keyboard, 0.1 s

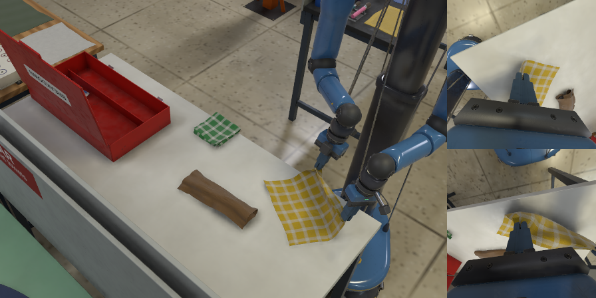R 360 1193 1077, -25 97 -7, 71 13 -69, 2. L 418 1203 874, -25 97 -7, -93 -26 -27, 2. Base. Camera 1305, 2 72 69, 100 -3 0

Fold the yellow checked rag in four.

R> x2 L> d1 f1 x2
